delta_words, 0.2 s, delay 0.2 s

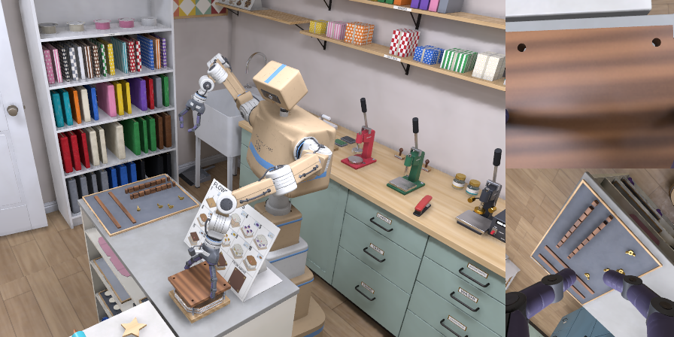R -277 844 1941, -40 91 -13, 90 37 -23, 25, tips 0 -21 146, 0 21 147. L -130 1083 1151, -28 93 -23, -61 1 79, 126, tips 0 86 139, 0 -84 140. Base. Camera 2031, 3 48 88, 100 -5 0

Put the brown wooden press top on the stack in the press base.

R right 0 close 1t500500500i500500500 L down 4 tipaway 0t500475509i500538510 B500500500
